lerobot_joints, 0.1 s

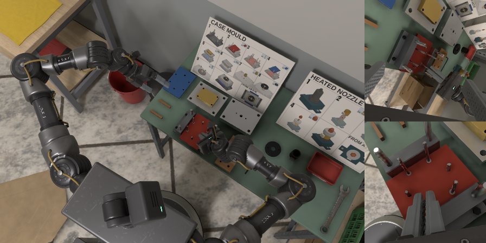R joints 75 29 -83 121 -57 -27 -75, 480 -15 86, 29 57 -77, 89 -45 0, 4. L joints 111 59 -106 113 -43 24 -8, 523 227 241, 18 -68 -71, 19 -68 71, 110. Torso joints 707. Base. Camera 82 -179 1347, 30 20 -93, 51 -86 -2
{"right_j1.pos": 74.6, "right_j2.pos": 28.8, "right_j3.pos": -82.9, "right_j4.pos": 120.8, "right_j5.pos": -57.1, "right_j6.pos": -27.2, "right_j7.pos": -75.2, "right_grip.pos": 4, "left_j1.pos": 111.1, "left_j2.pos": 59.4, "left_j3.pos": -105.6, "left_j4.pos": 113.1, "left_j5.pos": -43.1, "left_j6.pos": 23.5, "left_j7.pos": -8.2, "left_grip.pos": 100, "t1.pos": 707.4, "forward.pos": 0.0, "left.pos": 0.0, "turn_left.pos": 0.0}

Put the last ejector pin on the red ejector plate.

{"right_j1.pos": 74.5, "right_j2.pos": 28.7, "right_j3.pos": -83.0, "right_j4.pos": 120.6, "right_j5.pos": -57.1, "right_j6.pos": -27.2, "right_j7.pos": -75.4, "right_grip.pos": 0, "left_j1.pos": 111.1, "left_j2.pos": 58.9, "left_j3.pos": -105.8, "left_j4.pos": 112.7, "left_j5.pos": -43.5, "left_j6.pos": 23.2, "left_j7.pos": -8.6, "left_grip.pos": 100, "t1.pos": 707.4, "forward.pos": 0.0, "left.pos": 0.0, "turn_left.pos": 0.0}
